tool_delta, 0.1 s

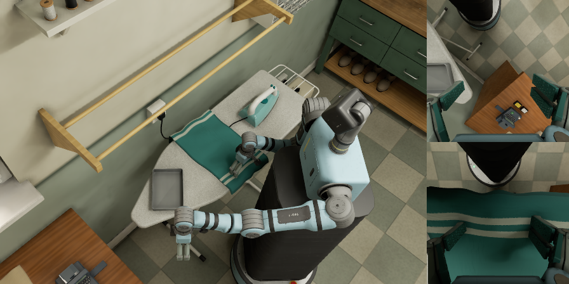R 260 1685 964, 0 100 0, -68 0 -74, 115. L -5 1494 521, 0 100 0, 4 0 -100, 120. Camera 2571, 6 84 54, 100 -7 0

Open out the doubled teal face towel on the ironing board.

R501500502500500500499 L500500500
